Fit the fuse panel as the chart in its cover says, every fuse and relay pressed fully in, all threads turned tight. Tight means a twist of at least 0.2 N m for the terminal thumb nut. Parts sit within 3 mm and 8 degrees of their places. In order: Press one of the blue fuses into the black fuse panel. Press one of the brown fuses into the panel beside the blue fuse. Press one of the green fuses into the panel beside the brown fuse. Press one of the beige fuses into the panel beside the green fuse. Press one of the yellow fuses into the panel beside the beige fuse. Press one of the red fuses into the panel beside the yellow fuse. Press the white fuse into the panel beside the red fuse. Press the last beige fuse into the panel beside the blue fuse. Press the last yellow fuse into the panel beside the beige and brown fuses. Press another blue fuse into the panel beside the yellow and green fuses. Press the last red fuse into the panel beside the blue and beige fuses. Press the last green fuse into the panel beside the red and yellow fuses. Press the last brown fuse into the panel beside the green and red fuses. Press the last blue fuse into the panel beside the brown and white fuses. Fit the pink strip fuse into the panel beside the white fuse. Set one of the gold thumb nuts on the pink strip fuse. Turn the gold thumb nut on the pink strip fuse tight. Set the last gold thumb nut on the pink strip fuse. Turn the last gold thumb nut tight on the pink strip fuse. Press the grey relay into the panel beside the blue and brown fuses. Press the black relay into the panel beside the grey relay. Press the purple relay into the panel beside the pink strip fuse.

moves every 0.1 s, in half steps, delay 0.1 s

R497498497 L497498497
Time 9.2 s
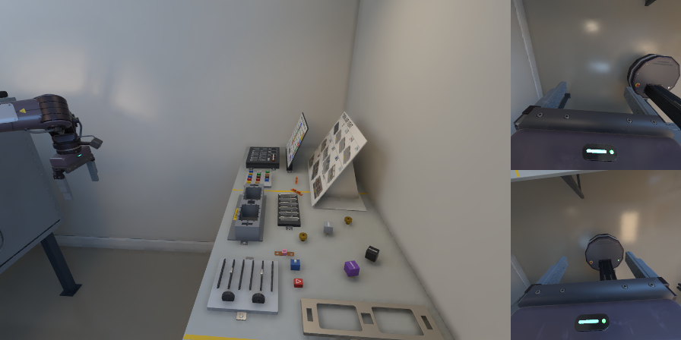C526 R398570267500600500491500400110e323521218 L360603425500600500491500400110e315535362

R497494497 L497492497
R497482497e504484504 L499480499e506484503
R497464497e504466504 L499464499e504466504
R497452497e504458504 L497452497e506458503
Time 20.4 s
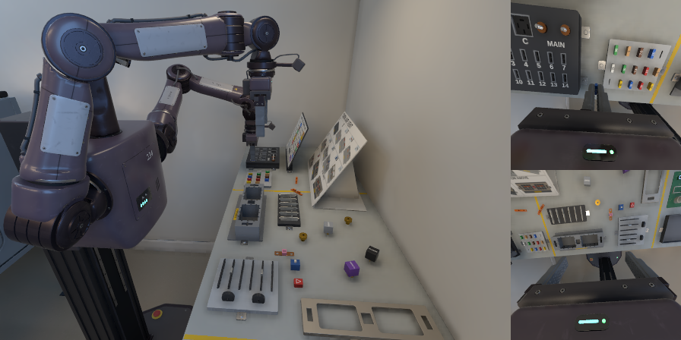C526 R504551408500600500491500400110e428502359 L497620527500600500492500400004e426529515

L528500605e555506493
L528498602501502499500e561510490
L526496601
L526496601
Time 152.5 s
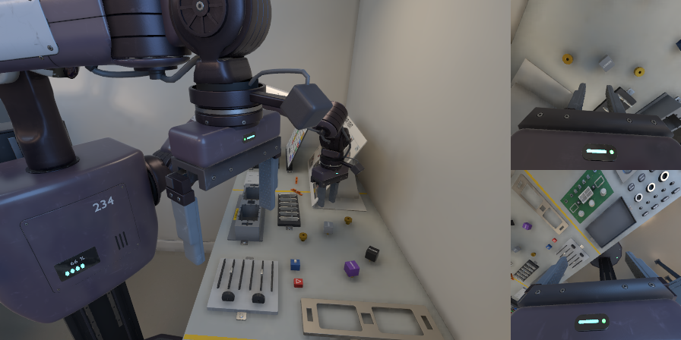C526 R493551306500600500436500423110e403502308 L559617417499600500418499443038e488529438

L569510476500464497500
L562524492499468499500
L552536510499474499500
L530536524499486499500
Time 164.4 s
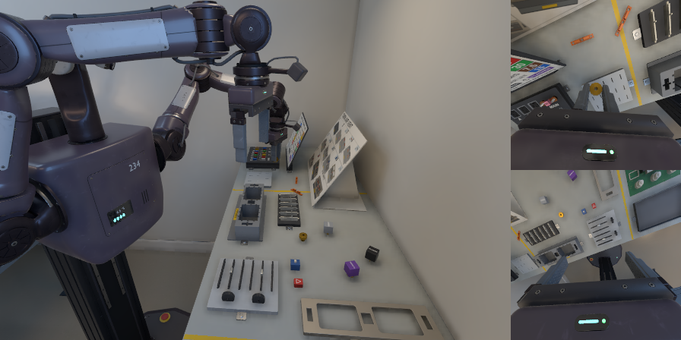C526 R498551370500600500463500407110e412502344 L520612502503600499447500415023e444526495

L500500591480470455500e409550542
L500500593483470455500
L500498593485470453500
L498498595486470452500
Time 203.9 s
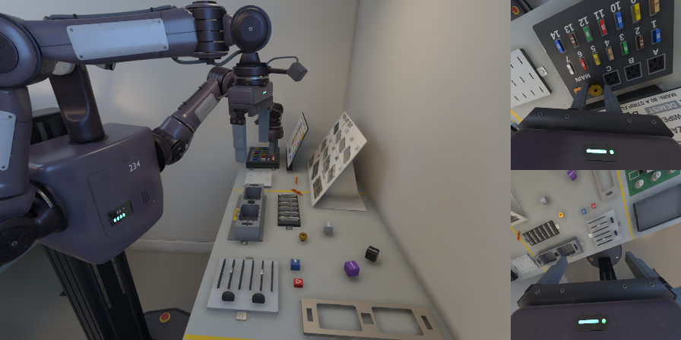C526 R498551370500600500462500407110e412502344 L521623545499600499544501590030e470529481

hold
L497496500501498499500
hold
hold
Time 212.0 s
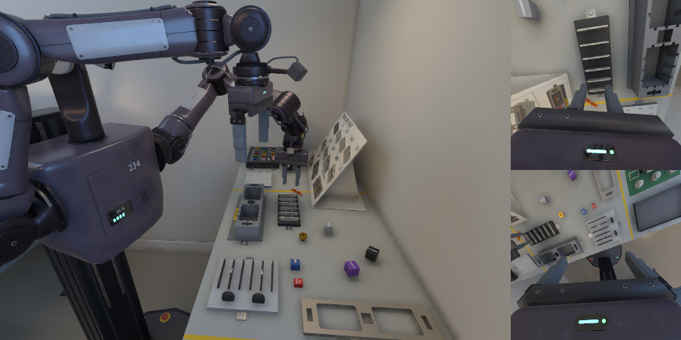C526 R498551370500600500462500407110e412502344 L531614444500600500401500515033e468526482

L505498419499418499500
L505498419500418500500
L506498418499418501500
L505498417499418499500
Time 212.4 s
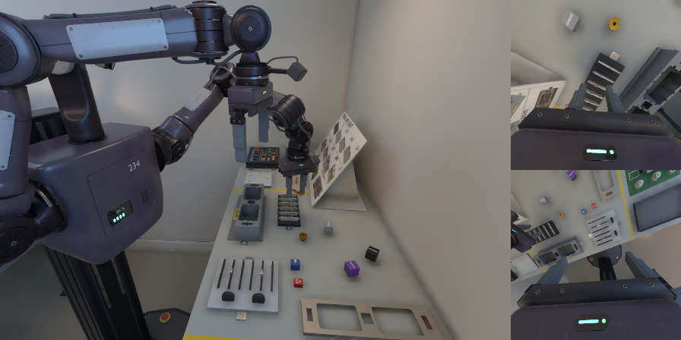C526 R498551370500600500462500407110e412502344 L532614428500600500407500462036e474526476

L503498418499418499500
L505498419499418499500
L506500418500418500500
L503516426500426500500
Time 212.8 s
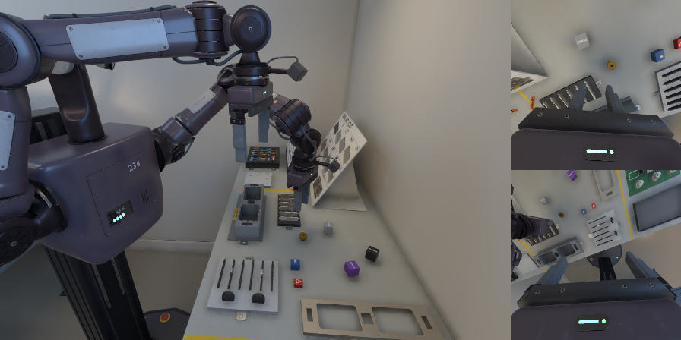C526 R498551370500600500462500407110e412502344 L534614410501600500447501415036e481527465

L502544442499442499500
L502556465499464499500
L500550486497484500500
L497534497
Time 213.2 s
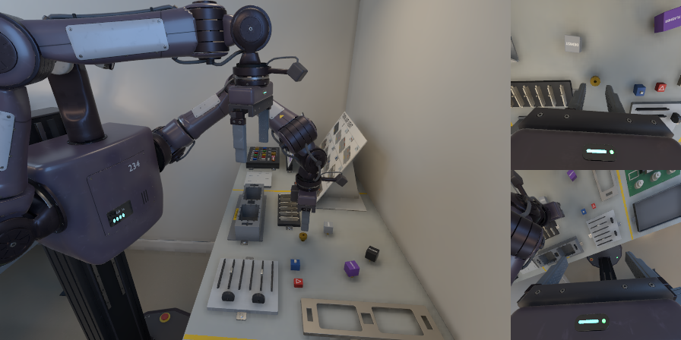C526 R498551370500600500462500407110e412502345 L535624399500600501481501402036e488532455

L496514501500500500500
hold
hold
hold
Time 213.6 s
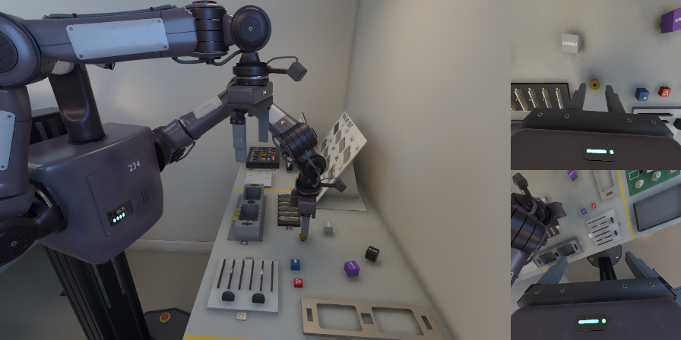C526 R498551370500600500463500407110e412502344 L535627399500600500482500402036e490534455

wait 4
L497498500
hold
hold
hold
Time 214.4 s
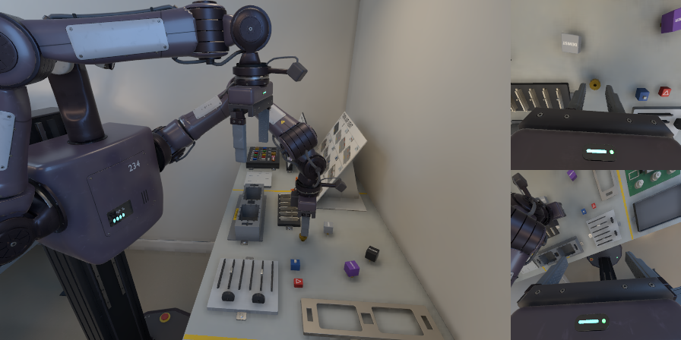C526 R498551370500600500462500407110e412502344 L535627399500600500482500402036e490534455

L494512503500502500500
L492526503500504500500
L493532501500504500500
L497528500
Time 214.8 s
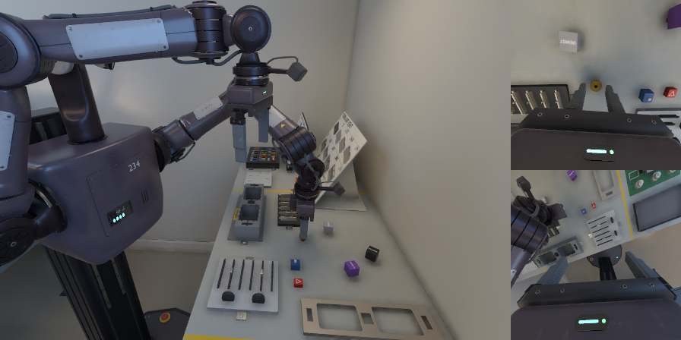C526 R498551370500600500462500407110e412502344 L534632400500600500479500402036e490536456

L497516500
hold
hold
hold
L499498499500500500464
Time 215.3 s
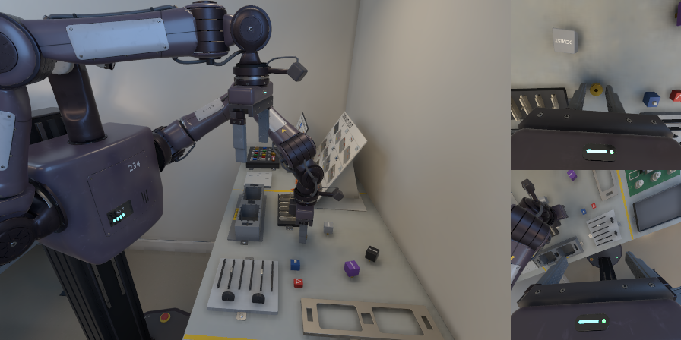C526 R498551370500600500462500407110e412502344 L534634400500600500479500402036e491536456

hold
hold
hold
hold
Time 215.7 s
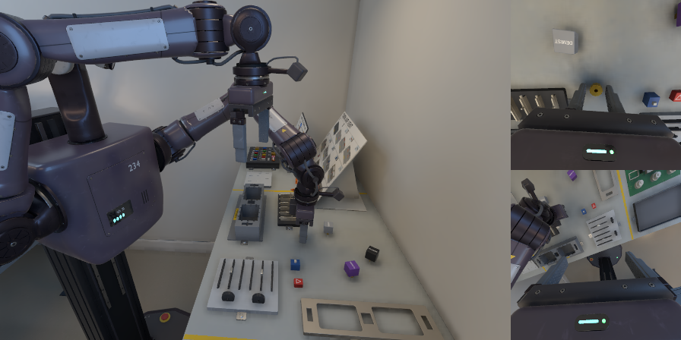C526 R498551370500600500462500407110e412502344 L534634400500600500479500402025e491537456

hold
hold
hold
L497488500
L497470500
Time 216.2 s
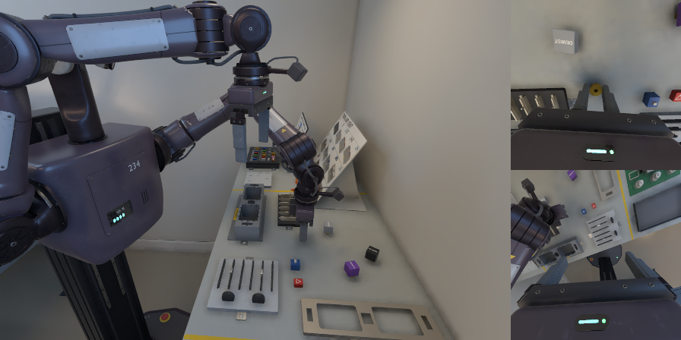C526 R498551370500600500462500407110e412502344 L534633400500600500479500402024e491536456

L497446500
L496420501
L494412520500494500500
L491422548500484500500e473482538
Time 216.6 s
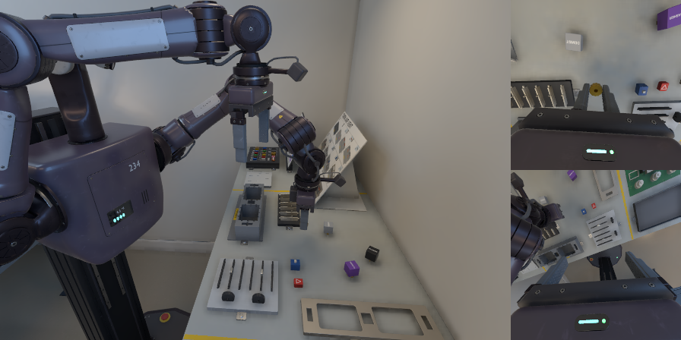C526 R498551370500600500462500407110e412502344 L534620401500600500480500402024e488532457

L490448578500478500500
L488476596500472500500e467498563
L487492603501470501500e459490558
L487498603501468501500e455490554
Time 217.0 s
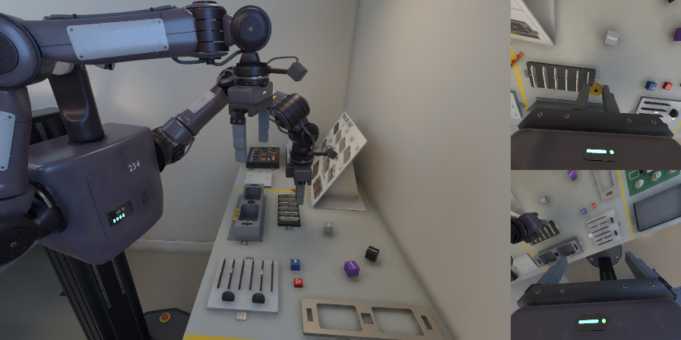C526 R498551370500600500463500407110e412502345 L532611419500600499498499400024e480529469

L487498603501468499500e452490548
L487498603501468499500e450488544
L487498603503470500500e452488537
L485498605501470501500e456492532
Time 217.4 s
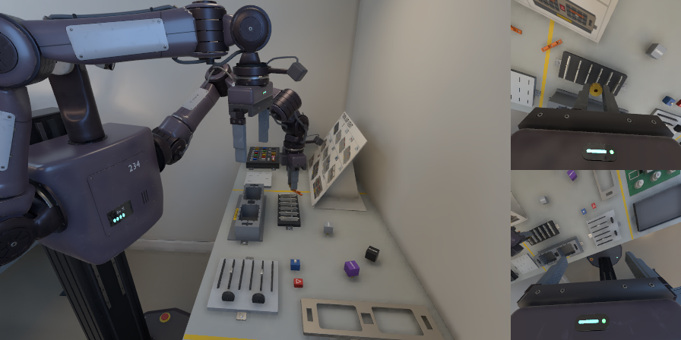C526 R498551370500600500463500407110e412502344 L530611442500600500522499402024e469527482

L488498605500468500500e456492527
L488498605501468499500e459498527
L485498605503468500500e463498520
L485498605501468501500e467494513
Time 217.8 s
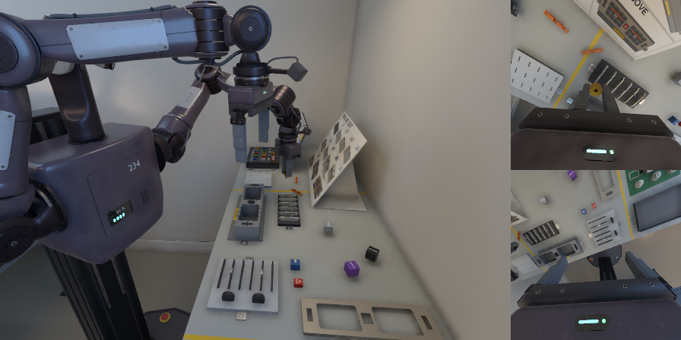C526 R498551370500600500462500407110e412502344 L527611465501600499545499410024e458526489

L487496606500470500500e473498513
L487496606501470499500
L485498605503468500500
L487498603501468501500
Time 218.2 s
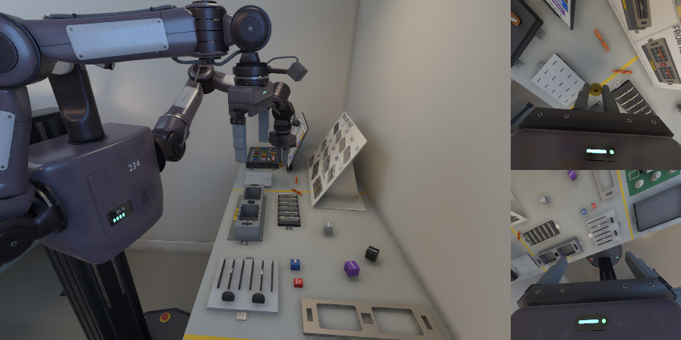C526 R498551370500600500463500407110e412502344 L525611489501600499564499424024e451526493

L487498603501470501500
L487498603501470499500
L487498603501468499500e508508503
L485496605501468499500
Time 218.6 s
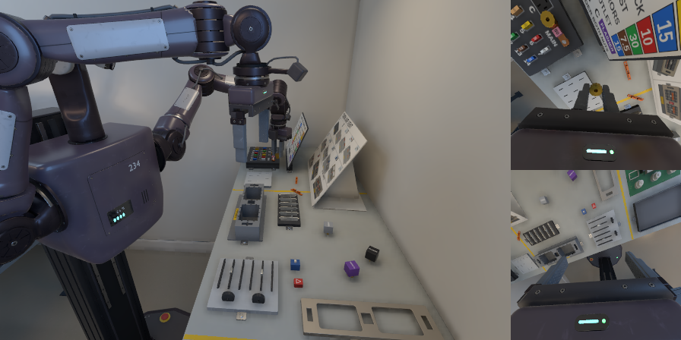C526 R498551370500600500462500407110e412502344 L523611512500600499581499441024e449529496

L487502600503470500500
L487516589501474501500
L491526565500480500500
L496534530
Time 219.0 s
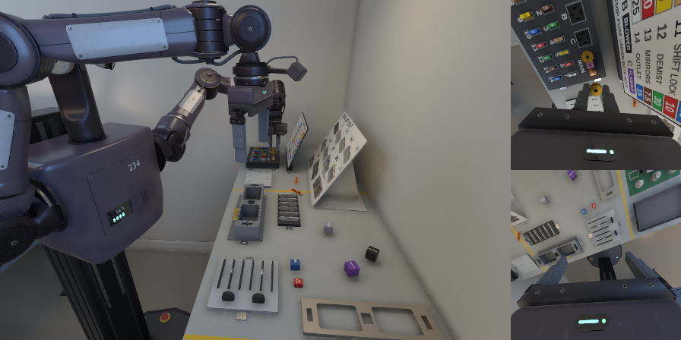C526 R498551370500600500462500407110e412502344 L520614533500600500591500460024e453532496

L496530504
hold
hold
hold
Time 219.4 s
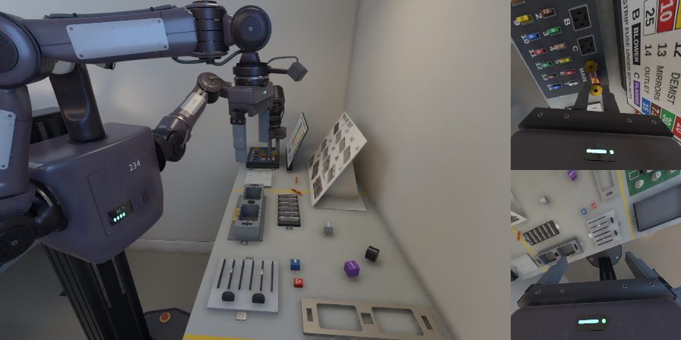C526 R498551370500600500463500407110e412502344 L520619535500600500592500462024e454536498

hold
hold
L497504500
L496508499
